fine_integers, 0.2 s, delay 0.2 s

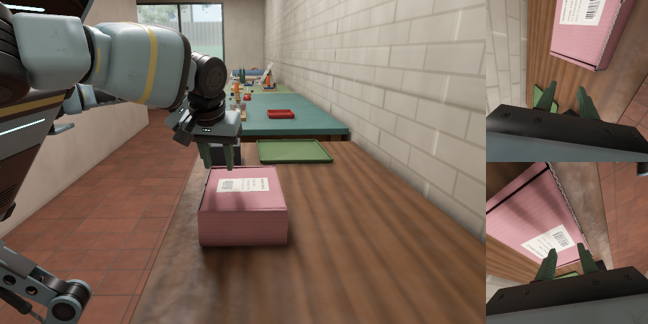R 609 -15 134, 9 40 -91, -97 24 1, 40. L 580 162 147, 70 -1 -71, -71 0 -70, 40. Base. Camera 672 -669 358, -2 95 -32, 100 1 -1
60853,-1463,13439,-17245,21977,3748,3960,58008,16166,14656,-17604,17728,-7328,4002,0,0,0

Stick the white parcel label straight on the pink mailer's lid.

57048,-6083,18609,-17262,21987,3773,4000,57984,16115,14664,-17600,17731,-7317,4002,-9,-6,-4
